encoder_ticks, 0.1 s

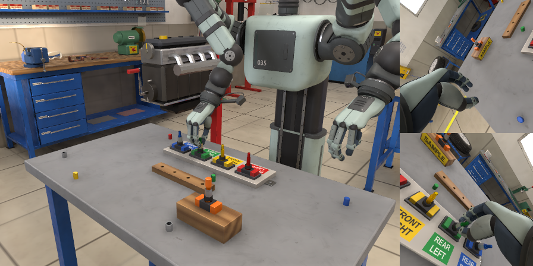R joints 122 -3 47 129 60 26 41, 409 -59 62, -1 0 -100, 100 -10 -1, 6, tips 11 30 104, 19 50 105, 5 48 105, -8 36 47. L joints 146 9 -44 124 -46 2 -43, 433 349 152, -1 0 -100, -97 26 1, 22, tips 12 -22 105, 20 -56 105, 5 -56 105, -9 -34 55. Torso joints 768. Base. Camera 1074 538 411, -70 -63 -34, -67 74 0
3442,2011,2588,3512,2730,2348,2514,6,11,30,104,19,50,105,5,48,105,-8,36,47,3712,2145,1548,3460,1525,2068,1553,22,12,-22,105,20,-56,105,5,-56,105,-9,-34,55,768,0,0,2048

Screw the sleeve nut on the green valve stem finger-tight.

3428,1904,2621,3409,2845,2138,2804,0,14,39,101,18,44,103,5,44,103,-8,36,47,3713,2145,1547,3460,1525,2066,1554,21,13,-22,105,20,-56,105,5,-55,105,-9,-34,55,767,0,0,2048
